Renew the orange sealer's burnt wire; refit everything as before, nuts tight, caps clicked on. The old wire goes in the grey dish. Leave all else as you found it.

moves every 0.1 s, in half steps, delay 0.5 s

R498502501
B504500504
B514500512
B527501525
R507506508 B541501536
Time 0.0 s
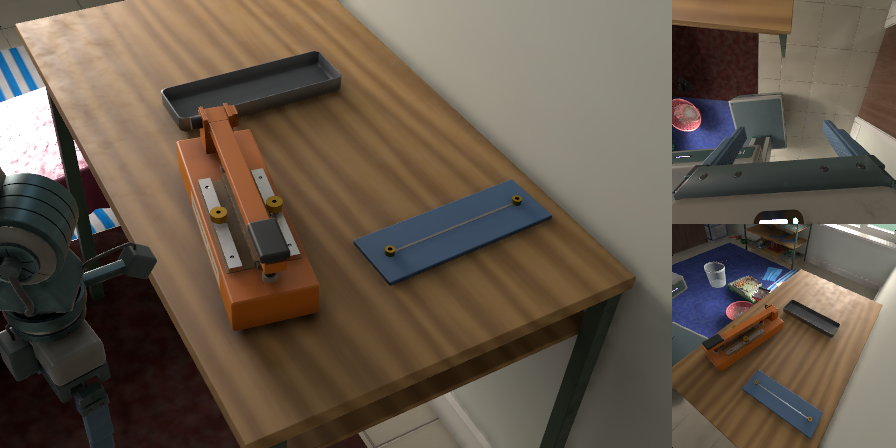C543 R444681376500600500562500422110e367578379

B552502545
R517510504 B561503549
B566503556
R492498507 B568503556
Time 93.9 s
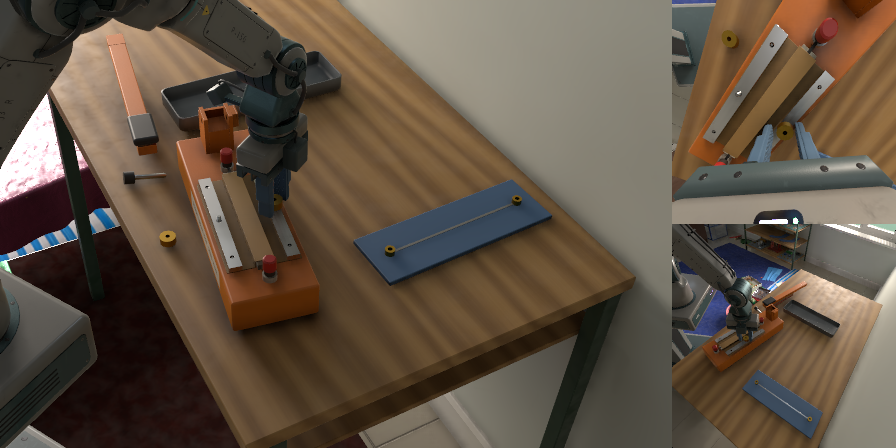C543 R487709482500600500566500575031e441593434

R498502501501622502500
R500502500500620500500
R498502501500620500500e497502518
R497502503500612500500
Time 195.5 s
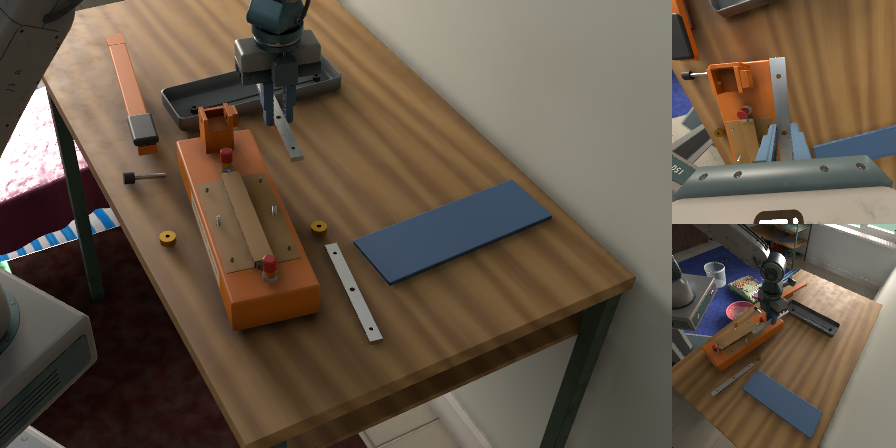C543 R483692503500600500595500532017e434591447

R471536451
R482556473
R492564491e551516495
R499558498
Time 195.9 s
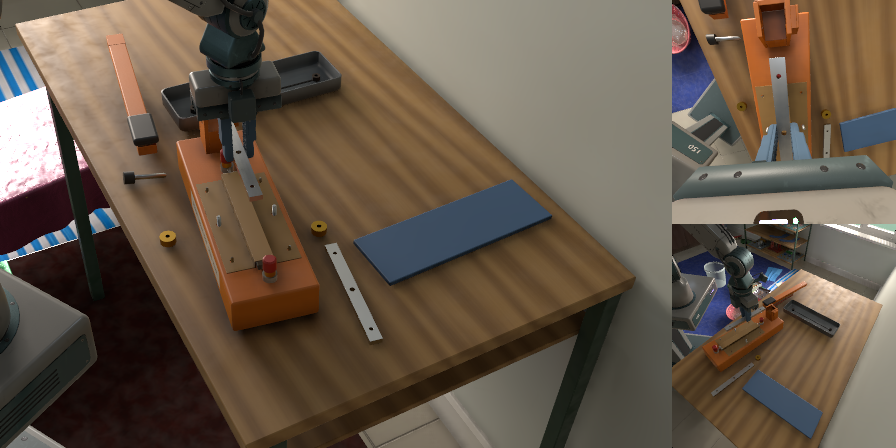C543 R471692482500600500595500532017e417582437

R501544502
R498528504
R495514504
hold
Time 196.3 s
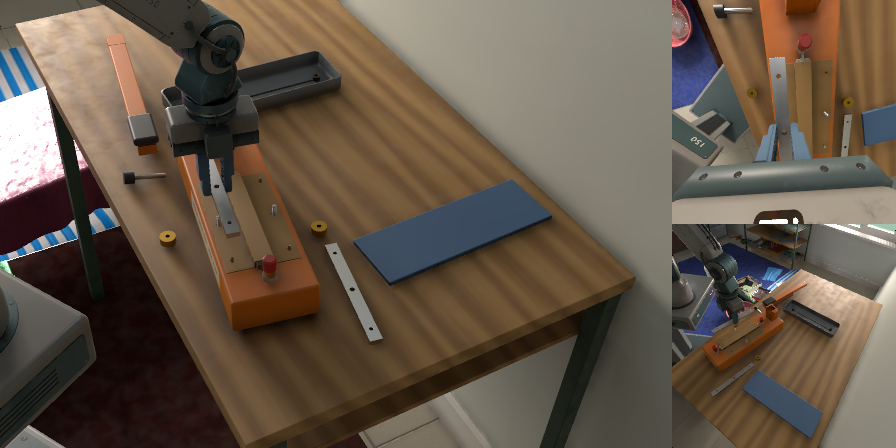C543 R468701477499600500595500532017e418582436

R498502501
hold
hold
hold
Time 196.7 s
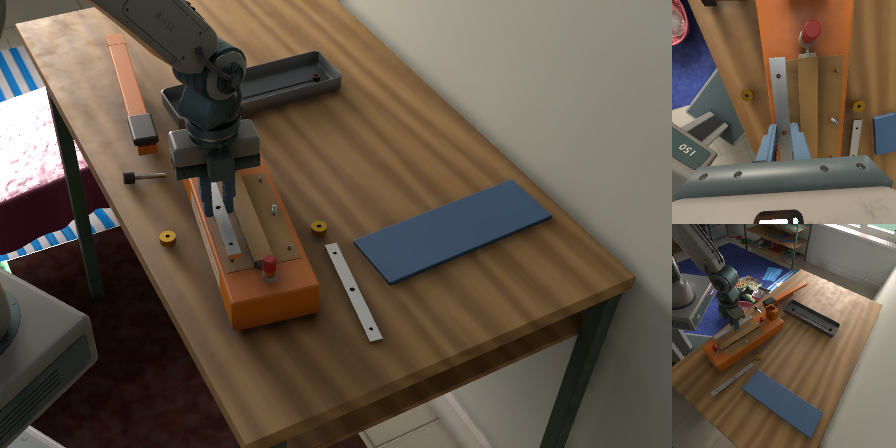C543 R468707477499600500595500532017e423584437

hold
hold
R498504501500498500500
hold
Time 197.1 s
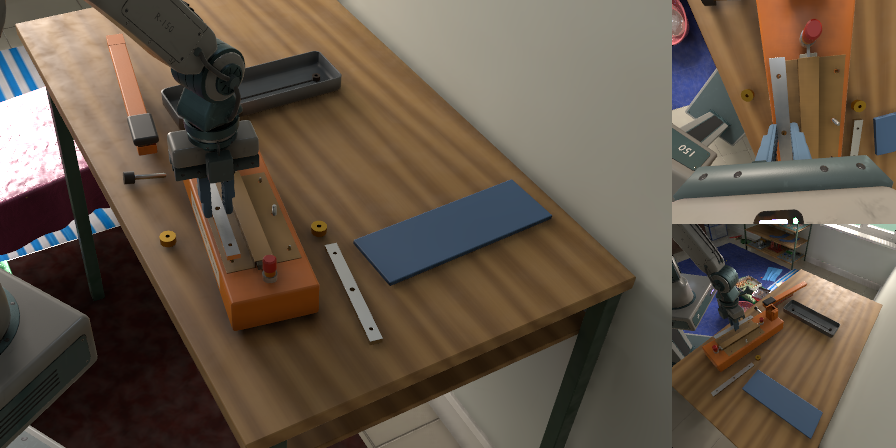C543 R468707477499600500595501532017e423584437

R498508501
R498512501
R498514501
R498514501
R498514501
R498514501
R500514503
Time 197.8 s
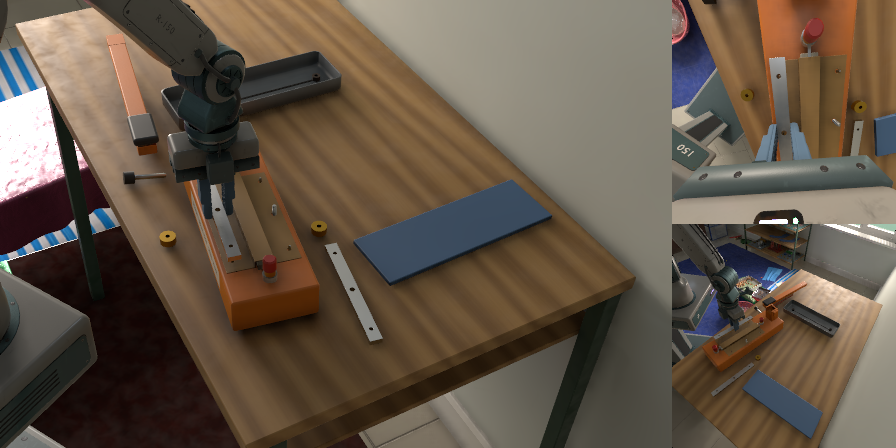C543 R468709477499600500595501532017e424585437

R497514503
R497514503
R498510501
hold
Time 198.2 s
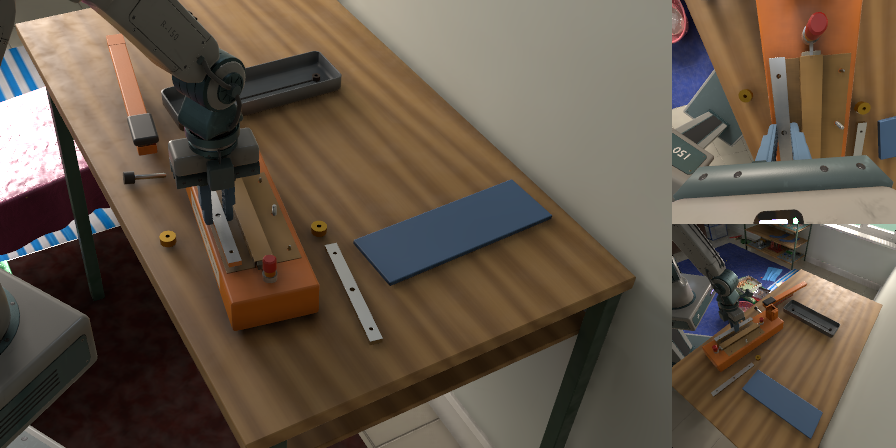C543 R468711477499600500595501533017e426585437

hold
R498502501
hold
hold
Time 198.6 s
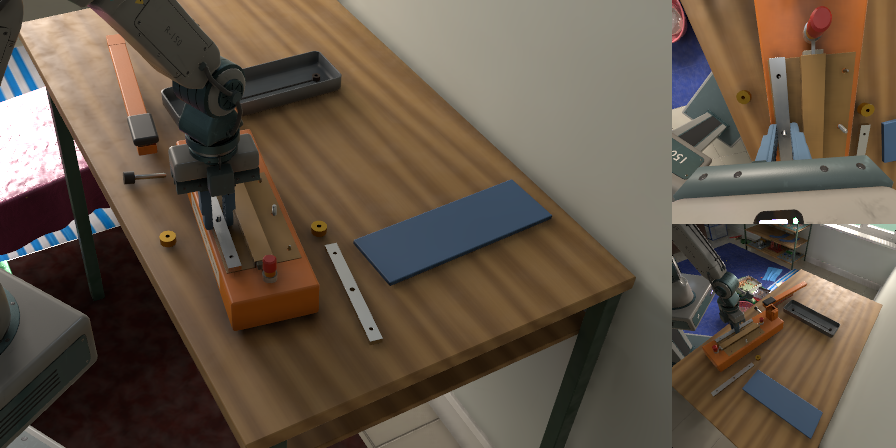C543 R468713477499600500595501532017e427586438

hold
R498502501500500500510
R498502501500500500509
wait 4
R498494504
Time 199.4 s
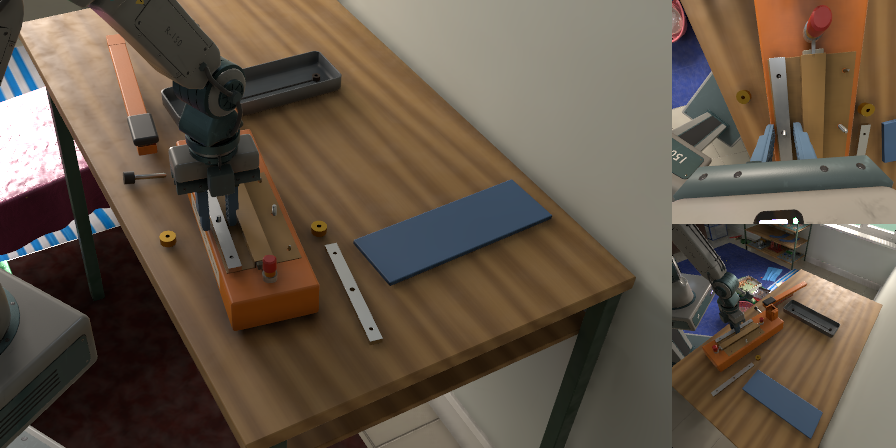C543 R468713477499600500595501532026e427586438

R498484504
R498466501
R500454500
R509454498
R522468494
R544490486
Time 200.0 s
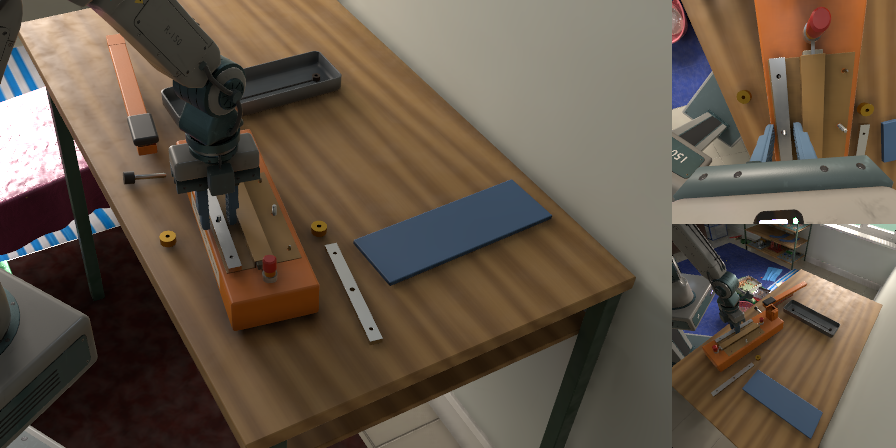C543 R468710477499600500595501533026e426586438

R564506479
R586518471
R605522465
R613524463
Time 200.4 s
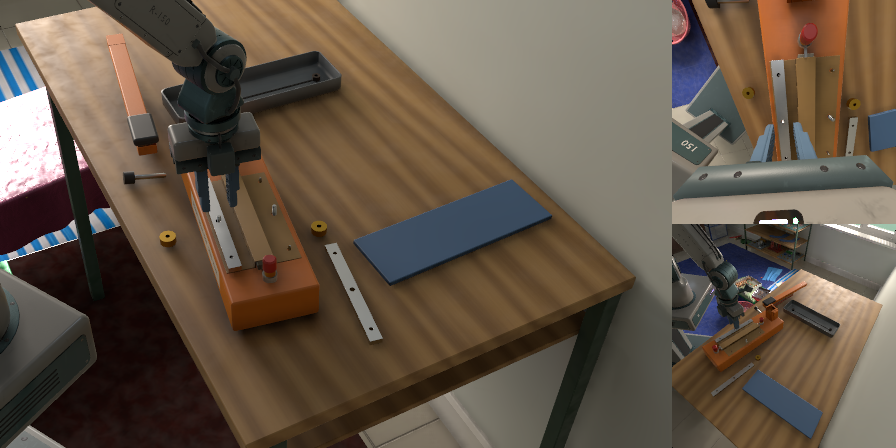C543 R471702476500600500595500533026e420583435

R612524461
R603522464500502497500
R592520468
R571522475
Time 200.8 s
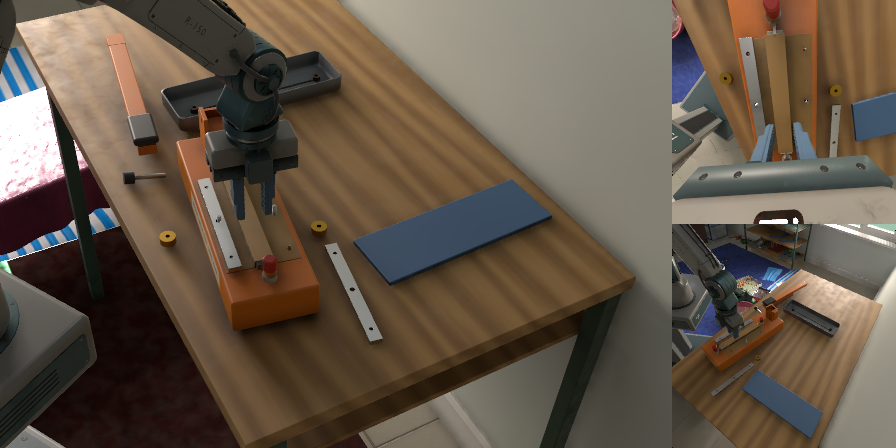C543 R486704470499600500595501533026e431587433

R552528484499500498500
R529538491
R511546498
R501540502
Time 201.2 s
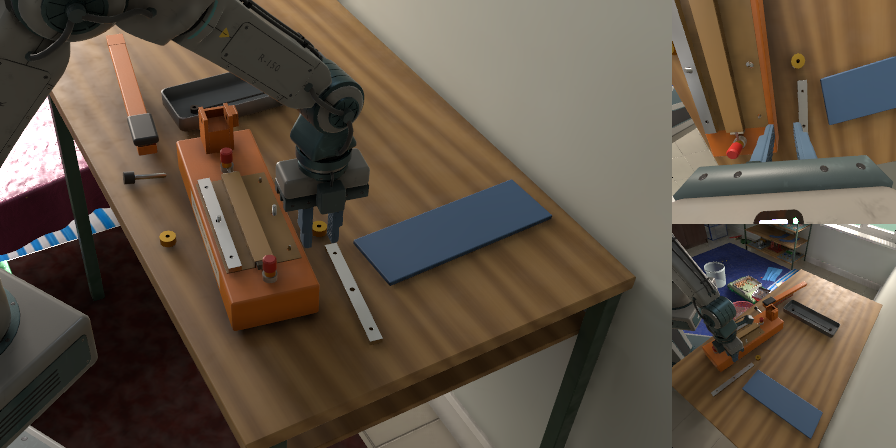C543 R508708463499600501595501532026e445596430

R498528501
hold
hold
hold
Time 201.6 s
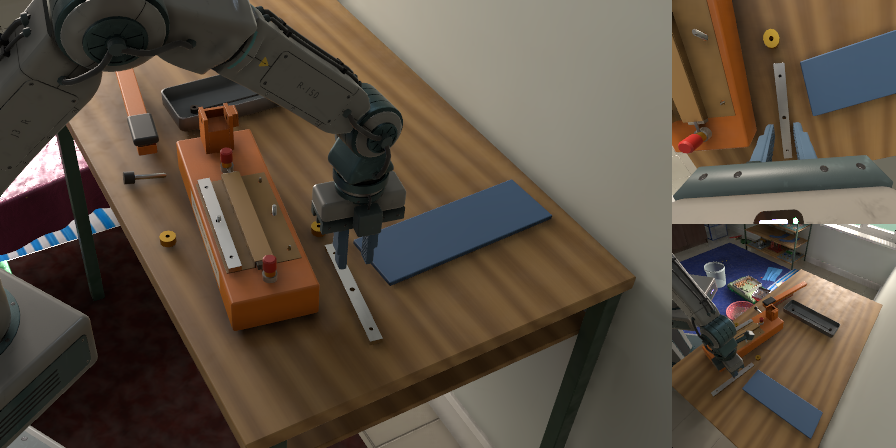C543 R515715460499600500595501532026e452602430

hold
R498502501
hold
hold
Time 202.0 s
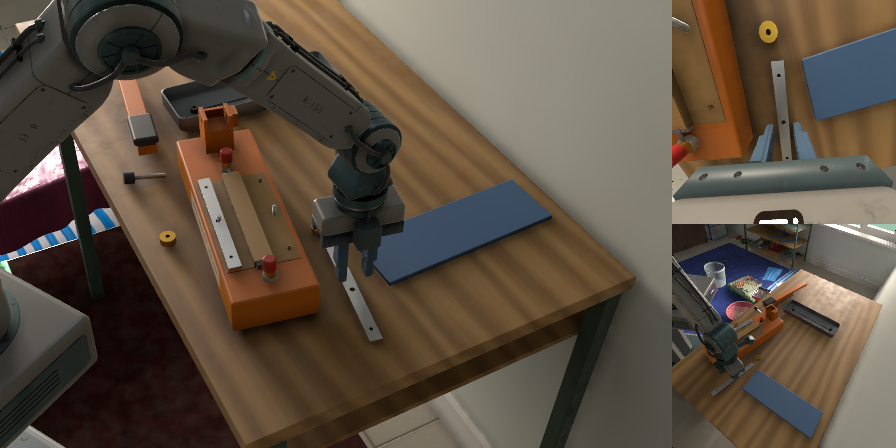C543 R515719460500600500595500532026e454603430

R498512501
R497522500
R497534500499500498500e526526491
R497538500
R496536501
R498526501
hold
R498504501
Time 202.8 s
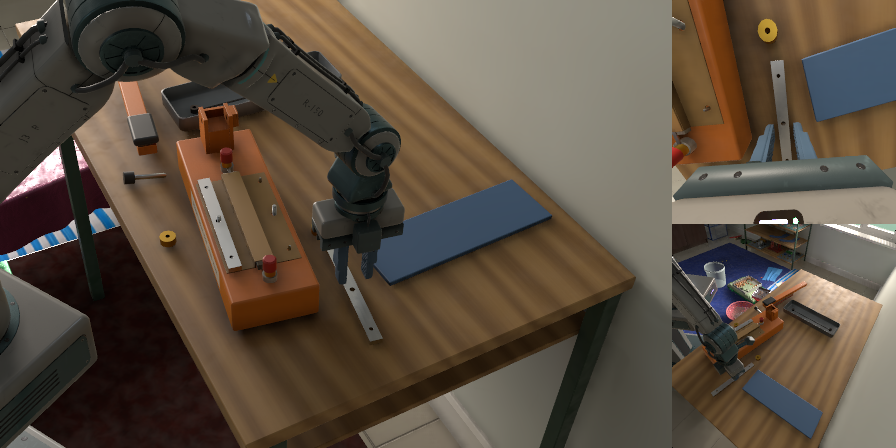C543 R515721460500600500595500532026e455604431

hold
R497502503500500500474
R498502501
hold
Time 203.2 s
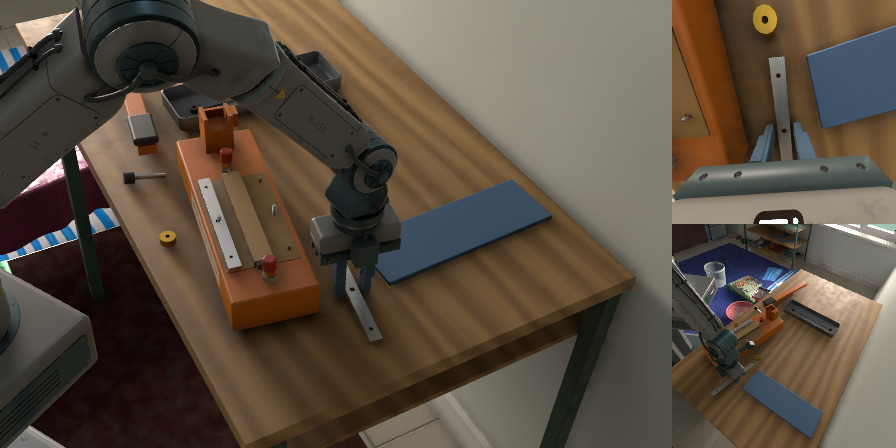C543 R515727460500600500595500532026e458607431

hold
hold
hold
R498492501
